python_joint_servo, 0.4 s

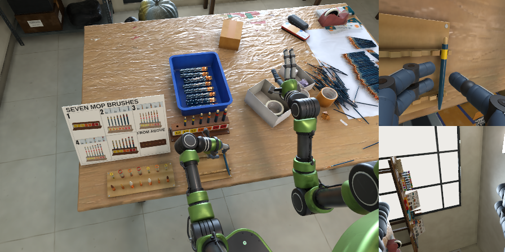R joints 25 5 131 0 -70 0, 598 -462 1159, 88 -41 26, -23 11 97, 126, tips 0 -75 146, 12 74 147, -12 74 147. L joints -23 24 73 67 -92 93, 519 -141 836, -12 -44 -89, -38 -81 45, 17, tips 0 17 145, 12 -17 147, -12 -17 147. Torso joints 583. Base. Camera 195 296 1912, 41 -32 -85, -57 -82 3
right.servo_j([0.437, 0.079, 2.285, 0.003, -1.227, -0.002])
right.gripper.move(0.126)
right.move_thumb(0.000, -0.075, 0.146)
right.move_index(0.012, 0.074, 0.147)
right.move_middle(-0.012, 0.074, 0.147)
left.servo_j([-0.396, 0.421, 1.279, 1.170, -1.602, 1.619])
left.gripper.move(0.017)
left.move_thumb(0.000, 0.017, 0.145)
left.move_index(0.012, -0.017, 0.147)
left.move_middle(-0.012, -0.017, 0.147)
torso.move(0.583)
base.move(0.000, 0.000, 0.000)

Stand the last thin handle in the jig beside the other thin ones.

right.servo_j([0.437, 0.078, 2.285, 0.002, -1.226, -0.003])
left.servo_j([-0.429, 0.453, 1.109, 1.183, -1.562, 1.558])
left.move_index(0.012, -0.017, 0.146)
left.move_middle(-0.012, -0.016, 0.147)
